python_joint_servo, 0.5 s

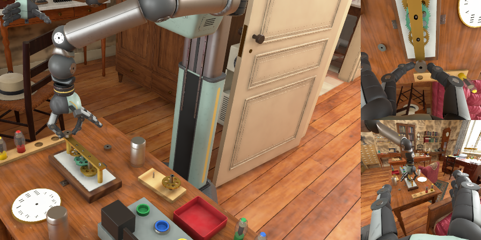R joints 5 59 12 91 -65 46 121, 536 -347 358, 41 91 -7, 91 -40 8, 126, tips 0 -75 145, 23 74 147, 0 74 147, -23 74 147. L joints 96 7 -126 64 -59 21 -38, 630 85 119, -1 -1 -100, 99 -16 -1, 25, tips 0 22 145, 23 -102 129, 0 -20 146, -23 -103 129. Torso joints 817. Base. Camera 1090 978 791, -64 -57 -52, -71 70 10
right.servo_j([0.084, 1.033, 0.217, 1.593, -1.141, 0.807, 2.119])
right.gripper.move(0.126)
right.move_thumb(0.000, -0.075, 0.145)
right.move_index(0.023, 0.074, 0.147)
right.move_middle(0.000, 0.074, 0.147)
right.move_ring(-0.023, 0.074, 0.147)
left.servo_j([1.675, 0.114, -2.203, 1.120, -1.033, 0.360, -0.664])
left.gripper.move(0.025)
left.move_thumb(0.000, 0.022, 0.145)
left.move_index(0.023, -0.102, 0.129)
left.move_middle(0.000, -0.020, 0.146)
left.move_ring(-0.023, -0.103, 0.129)
torso.move(0.817)
base.move(0.000, 0.000, 0.000)

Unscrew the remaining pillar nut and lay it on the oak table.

left.servo_j([1.605, 0.147, -2.046, 1.074, -1.158, 0.255, -0.133])
left.gripper.move(0.006)
left.move_thumb(0.000, 0.004, 0.138)
left.move_index(0.023, -0.092, 0.138)
left.move_middle(0.000, 0.006, 0.134)
left.move_ring(-0.023, -0.092, 0.138)
